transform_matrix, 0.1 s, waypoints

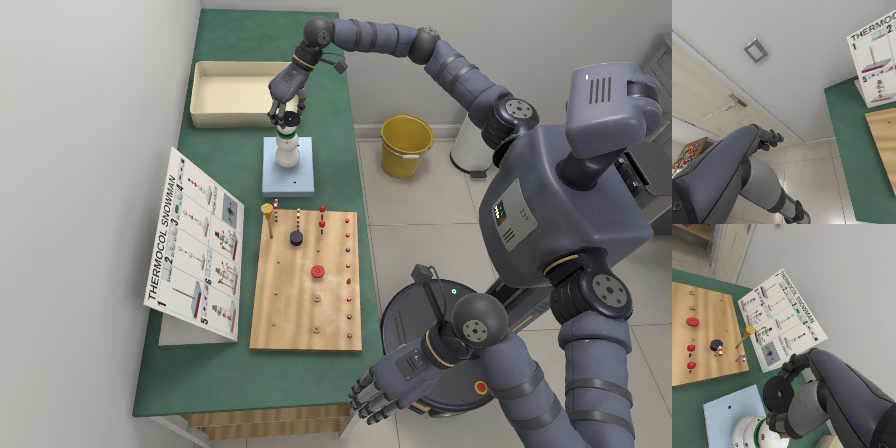R 585 -385 283, 1 1 -100, 79 61 1, 49, tips 15 14 124, 24 78 126, 7 78 125, -10 43 56, -22 42 51. L 462 315 349, 0 0 -100, -92 -38 0, 96, tips 15 12 123, 21 -106 124, 4 -106 125, -13 -107 122, -28 -104 102. Base. Camera 619 469 1090, -12 -53 -84, -99 11 7
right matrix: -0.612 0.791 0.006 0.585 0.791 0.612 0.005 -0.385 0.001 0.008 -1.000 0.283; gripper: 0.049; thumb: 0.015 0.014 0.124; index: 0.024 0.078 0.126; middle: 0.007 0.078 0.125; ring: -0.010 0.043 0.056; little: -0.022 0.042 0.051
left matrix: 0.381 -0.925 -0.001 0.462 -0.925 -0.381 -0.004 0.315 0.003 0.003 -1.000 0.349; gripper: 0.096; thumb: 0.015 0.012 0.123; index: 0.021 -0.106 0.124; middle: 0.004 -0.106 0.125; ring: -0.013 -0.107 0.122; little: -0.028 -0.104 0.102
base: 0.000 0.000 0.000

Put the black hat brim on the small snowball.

right matrix: -0.561 0.828 -0.001 0.591 0.828 0.561 0.000 -0.432 0.001 0.000 -1.000 0.284; gripper: 0.035; thumb: 0.015 0.023 0.123; index: 0.023 0.072 0.125; middle: 0.006 0.072 0.124
left matrix: 0.380 -0.925 -0.002 0.462 -0.925 -0.380 -0.004 0.316 0.003 0.003 -1.000 0.349
